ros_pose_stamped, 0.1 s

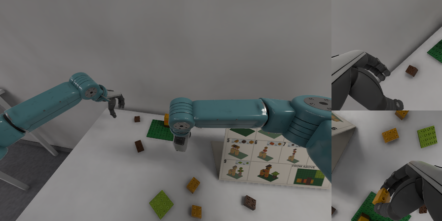R 488 -62 134, 77 -20 -61, -57 20 -80, 25, tips 15 26 124, 21 66 125, 4 66 125. L 615 248 150, 0 1 -100, -99 16 0, 56, tips 15 -11 124, 21 -82 126, 4 -82 126. Base. Head 2 42. Camera 151 3 573, 74 3 -67, 4 -100 0
right_pose: {position: {x: 0.4879, y: -0.0622, z: 0.1339}, orientation: {x: -0.529, y: 0.723, z: -0.345, w: 0.280}}
right_gripper: {position: 0.0254}
right_thumb: {thumb_x: 0.0150, thumb_y: 0.0257, thumb_z: 0.1241}
right_index: {index_x: 0.0211, index_y: 0.0659, index_z: 0.1254}
right_middle: {middle_x: 0.0040, middle_y: 0.0663, middle_z: 0.1253}
left_pose: {position: {x: 0.6150, y: 0.2483, z: 0.1504}, orientation: {x: -0.646, y: 0.763, z: 0.001, w: 0.003}}
left_gripper: {position: 0.0562}
left_thumb: {thumb_x: 0.0150, thumb_y: -0.0111, thumb_z: 0.1242}
left_index: {index_x: 0.0212, index_y: -0.0823, index_z: 0.1256}
left_middle: {middle_x: 0.0039, middle_y: -0.0823, middle_z: 0.1256}
base: {forward: 0.0000, left: 0.0000, turn_left: 0.000}
head: {pan: 0.036, tilt: 0.731}

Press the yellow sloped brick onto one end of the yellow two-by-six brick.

right_pose: {position: {x: 0.4981, y: -0.0553, z: 0.1418}, orientation: {x: -0.480, y: 0.750, z: -0.349, w: 0.293}}
right_gripper: {position: 0.0104}
right_thumb: {thumb_x: 0.0181, thumb_y: 0.0571, thumb_z: 0.1119}
right_index: {index_x: 0.0201, index_y: 0.0440, index_z: 0.1176}
right_middle: {middle_x: 0.0044, middle_y: 0.0544, middle_z: 0.1210}
left_pose: {position: {x: 0.6150, y: 0.2484, z: 0.1502}, orientation: {x: -0.646, y: 0.763, z: 0.001, w: 0.003}}
left_gripper: {position: 0.0570}
left_thumb: {thumb_x: 0.0151, thumb_y: -0.0104, thumb_z: 0.1246}
left_index: {index_x: 0.0212, index_y: -0.0825, index_z: 0.1256}
left_middle: {middle_x: 0.0039, middle_y: -0.0825, middle_z: 0.1256}
head: {pan: 0.037, tilt: 0.731}
